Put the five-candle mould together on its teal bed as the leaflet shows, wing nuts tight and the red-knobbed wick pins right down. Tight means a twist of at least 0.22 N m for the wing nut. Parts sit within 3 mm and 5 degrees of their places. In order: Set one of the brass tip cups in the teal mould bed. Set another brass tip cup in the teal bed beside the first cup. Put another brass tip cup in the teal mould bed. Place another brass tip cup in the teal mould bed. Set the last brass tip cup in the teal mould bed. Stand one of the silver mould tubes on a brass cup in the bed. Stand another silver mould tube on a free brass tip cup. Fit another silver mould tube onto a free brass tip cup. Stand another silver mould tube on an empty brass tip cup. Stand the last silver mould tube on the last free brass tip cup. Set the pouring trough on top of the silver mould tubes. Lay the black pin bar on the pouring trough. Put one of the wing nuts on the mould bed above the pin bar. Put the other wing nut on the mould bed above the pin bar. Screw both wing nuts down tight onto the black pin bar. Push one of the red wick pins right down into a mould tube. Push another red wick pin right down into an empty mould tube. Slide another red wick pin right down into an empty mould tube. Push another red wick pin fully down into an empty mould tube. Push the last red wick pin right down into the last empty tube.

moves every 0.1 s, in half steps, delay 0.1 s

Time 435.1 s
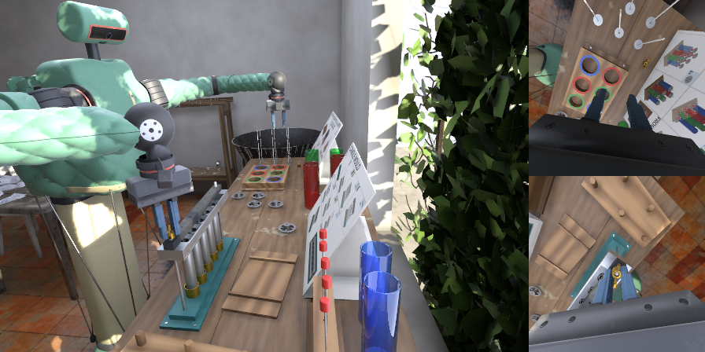C519 R447577388500600500424500436015e327515347 L514573636499600500599501510038e422519724

Re511498501 L571570542501488497500e540490482
L568572540499488498500e544490479
L563576538499488498500e544496479
Re513494500 L553590533501490497500e545500476
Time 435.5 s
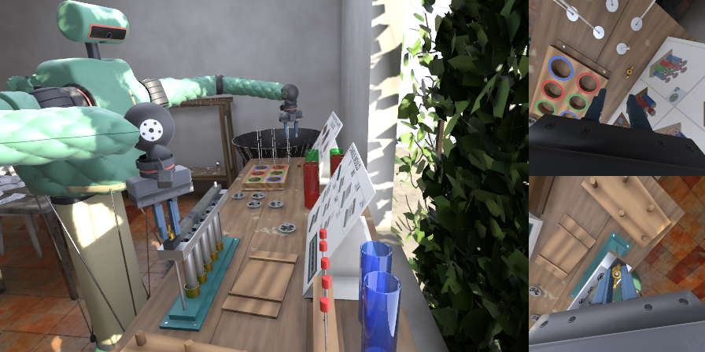C519 R447577388500600500424500435015e327515347 L529589645499600500598501519038e429518721

L537592521501494497500e545498476
L521588512499496498500e538502481
L508574506
L499552503
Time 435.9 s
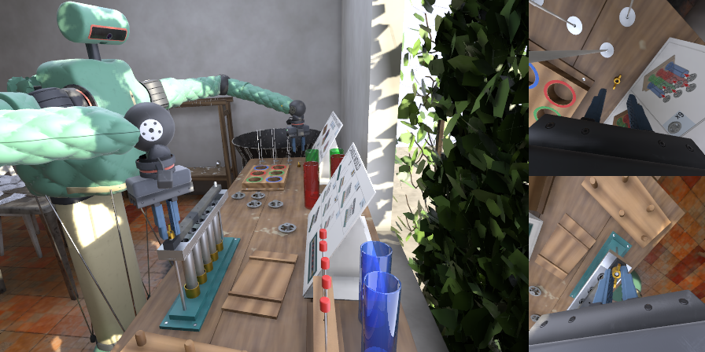C519 R447577389500600500424500436015e327515347 L537609649499600500597501523038e436518718

L498530501
L498514501
L498506501
hold
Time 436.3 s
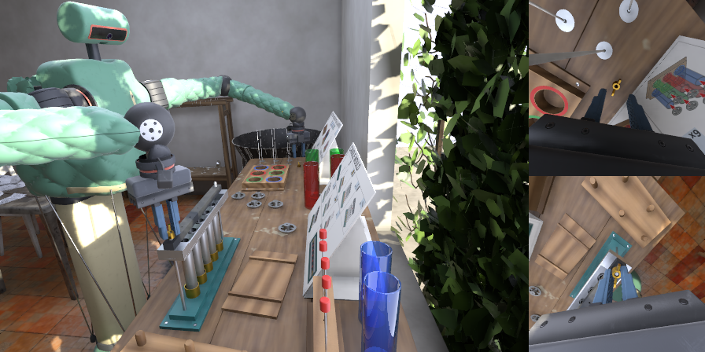C519 R447577389500600499424500436015e327515347 L537616649500600500597500523038e437520717

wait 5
L499496503
hold
hold
hold
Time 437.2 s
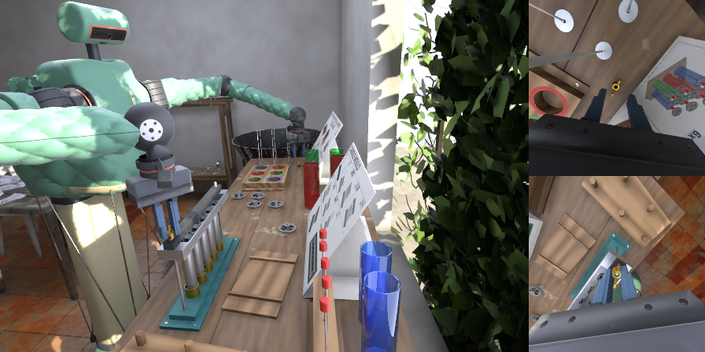C519 R447577389500600499424500436015e327515347 L537616649500600500597500523038e437520717

hold
Re513496500 Le518488490
hold
Le519480487
Le521476487
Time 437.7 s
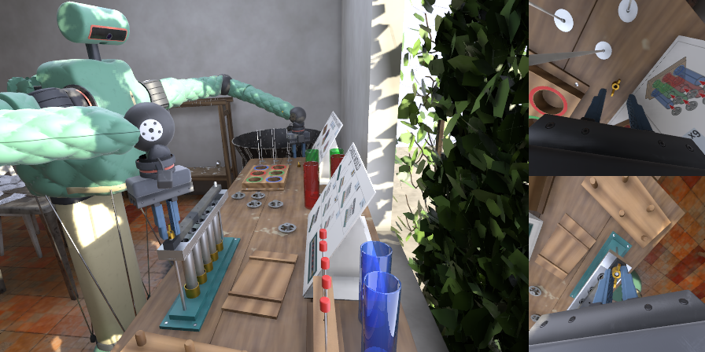C519 R447577389500600500424500436015e327515347 L537616649500600500597500523038e438518717

hold
Le519476487
hold
Le524472483
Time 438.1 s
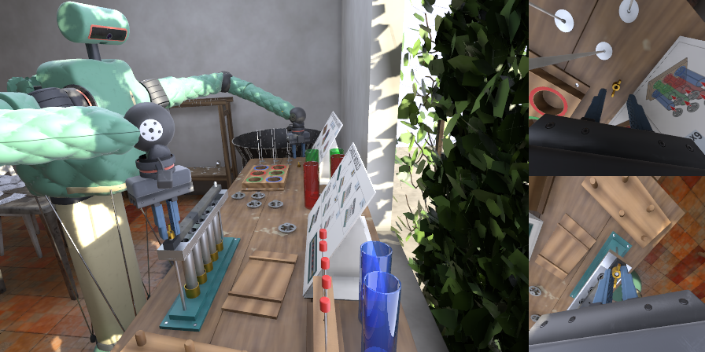C519 R447577389500600499424500436015e327515347 L537616649500600500597500523038e439514716

Le524472483
hold
Le519484487
hold
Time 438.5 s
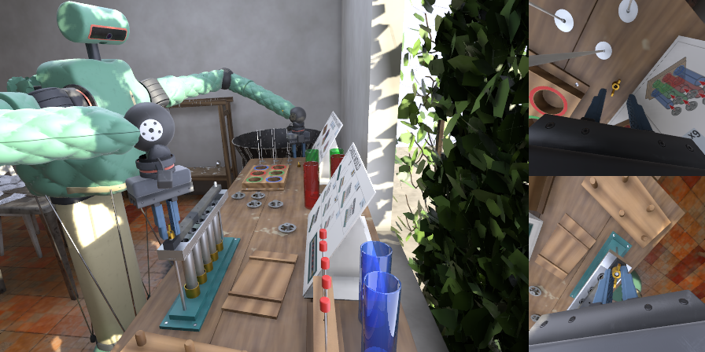C519 R447577389500600500424500436015e327515347 L537616649500600500597500523038e440510715

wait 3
L498498501
R497502503
Re515490499 L498498501e519486487
Re516482499 Le523476486
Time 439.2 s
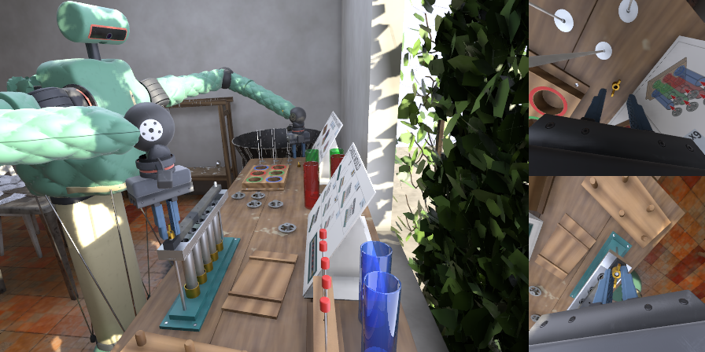C519 R447577389500600500424500436015e327515347 L537616649500600500597500523038e441509715

Re516476499 Le525470485
Re516470499 L496500501e528466482
Re518468498 Le528466482
Re518464498 L498498501e528464482
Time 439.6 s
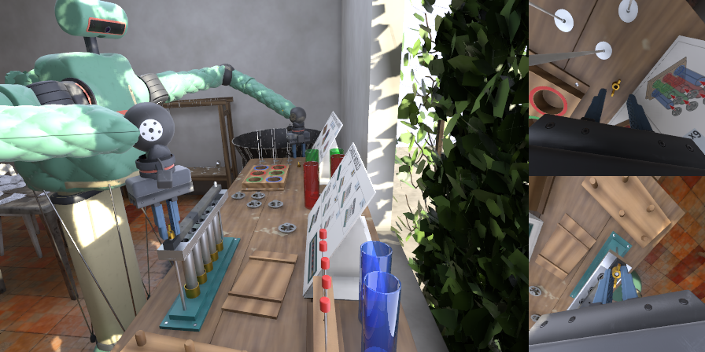C519 R447577389500600500424500436015e328510347 L537616649500600500597500523038e443504713

Re520460497 Le531458479
Re521462499 Le533458478
Re521462499 Le531460479
Re521464499 Le529464480
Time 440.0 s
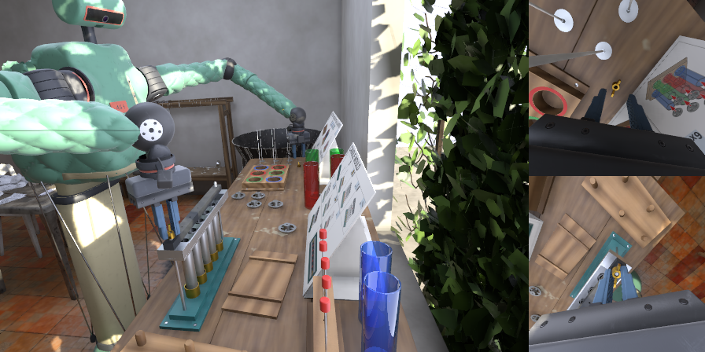C519 R447577389500600499424500436015e329503347 L537616649500600500597500523038e447496711

Re521468499 L498496501e526472483
Re521470499 Le528472482
Re521472499 Le527470480
R497500503e521478499 Le522480484
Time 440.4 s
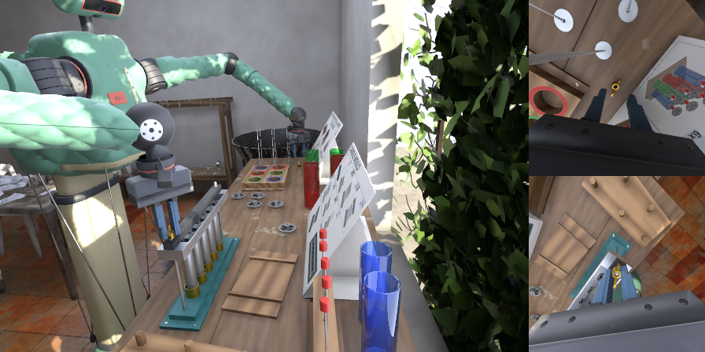C519 R447577389500600499424500435015e330496346 L537616649500600500597500523038e450490709

Re519488500
hold
L496496501
hold
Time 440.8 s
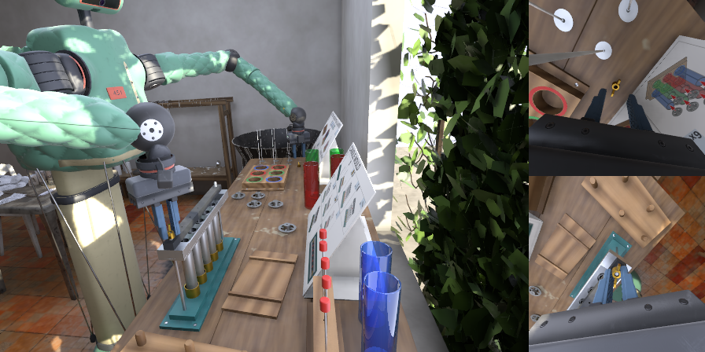C519 R447577389500600500424500435015e331493346 L537616649500600500597500523038e452487708

hold
hold
L496516501e519514487
L496536499e521528487
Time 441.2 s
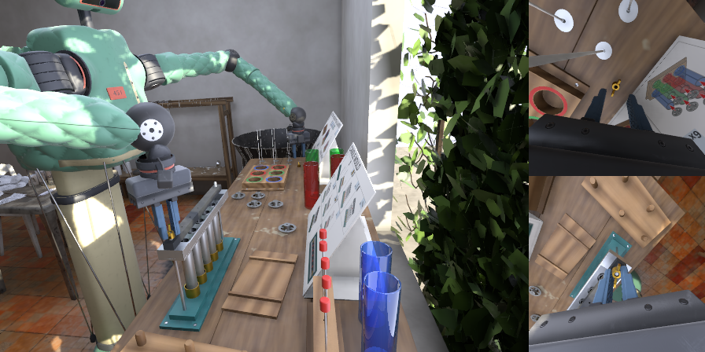C519 R447577389500600500424500435015e330493346 L537616649500600500597500523038e451487708

L496548499e521534487
L496546501e521534487
L496534501e517526488
L497518499e516520490
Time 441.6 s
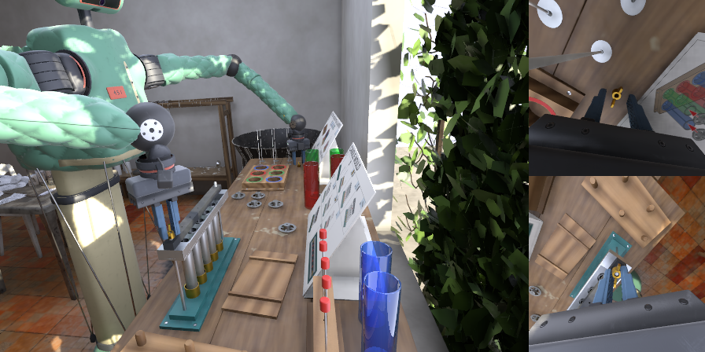C519 R447577389500600500424500435015e330493346 L537626649500600500597500523038e453494707

L497506499e512510492
Le512504492
hold
L498496501500500500470
hold
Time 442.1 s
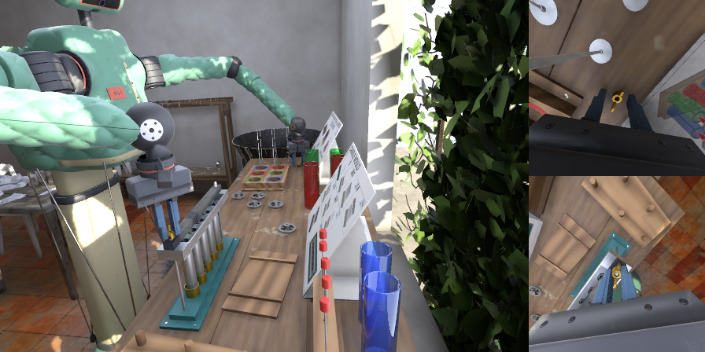C519 R447577389500600500424500435015e330493346 L536628649500600500597500523038e453496707

hold
hold
hold
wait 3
Re516498499 L498480501e498508501
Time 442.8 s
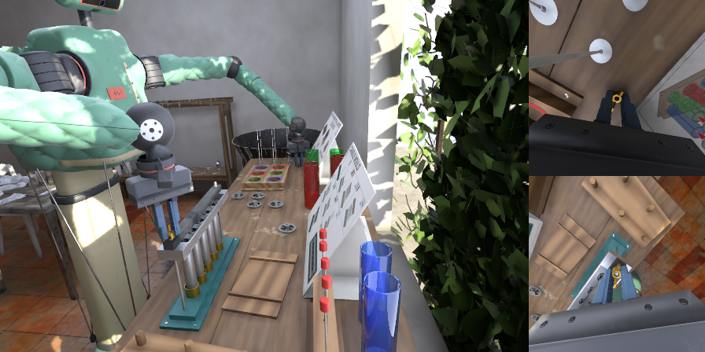C519 R447577389500600500424500435015e330493346 L536628649500600500597500523016e453496707

L498458501e481510513
Re514500497 L496428501e468514523
L497402499e458512527
L494392494
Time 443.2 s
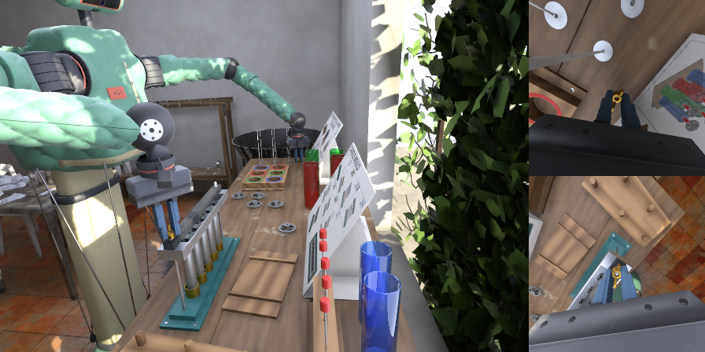C519 R447577389500600500424500435015e330493346 L536620649500600500597500523016e447498711

L489390480
L480408454
L469430428
L461456410
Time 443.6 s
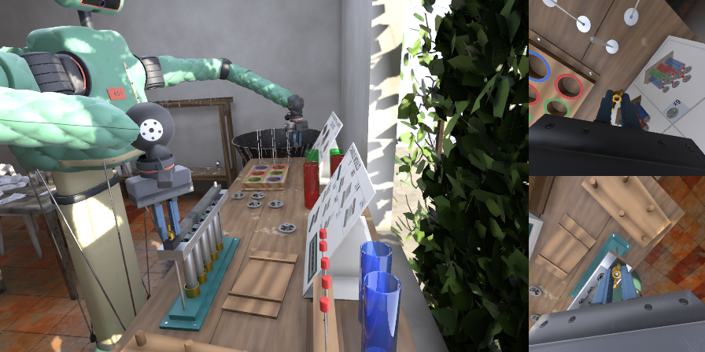C519 R447577389500600499424500436015e330494346 L534598644500600499597500523016e440497716

R497500503 L457470398
L455480399e547486470
L455478399
L457478398
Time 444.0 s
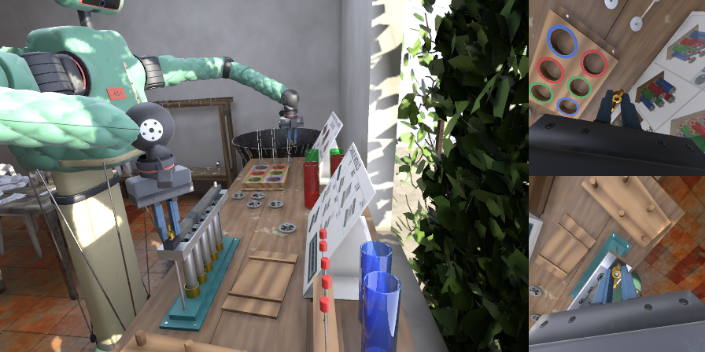C519 R447577389500600499424500435015e330494346 L526591624500600500597500523016e445495713

L456480401
L456480401
L456478401e563490449
L455478399e569482441
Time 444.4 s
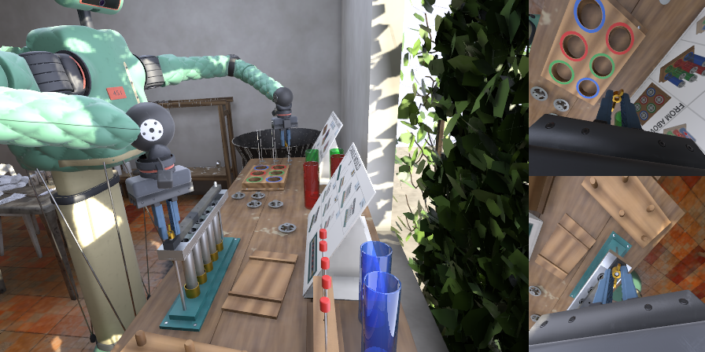C519 R447577389500600500424500435015e330493346 L517587602500600500597500523016e455494706

L457478398
L457478398
L455478399
L457480403e568488426
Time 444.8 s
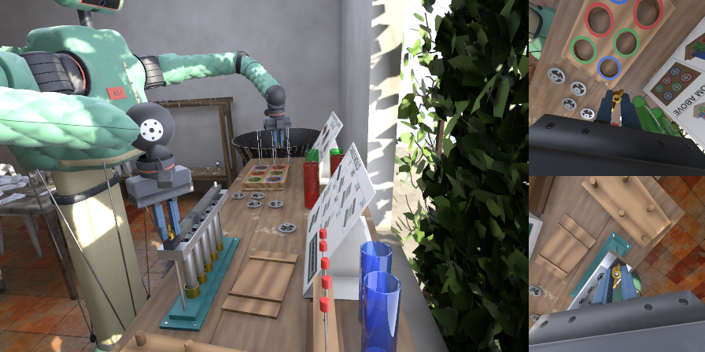C519 R447577389500600500424500435015e330493346 L509584583500600500597500523016e468491694

L456480401e571484415
L457480403
L455480403
L457476403e561490406
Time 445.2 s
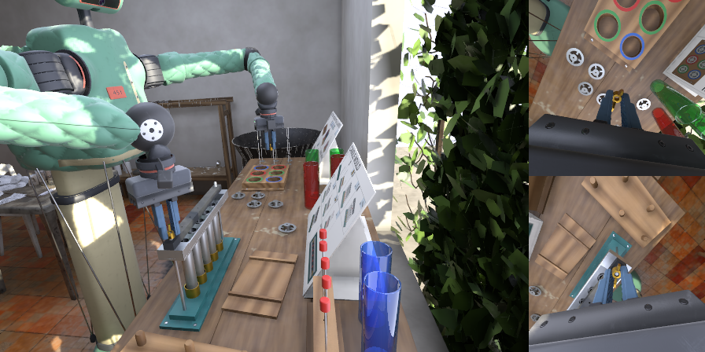C519 R447577389500600500424500435015e330493346 L499579558500600500597500523016e481488678

L456478399e560488397
L459480402e555492399
L457478403e551494394
L457476403e546492392
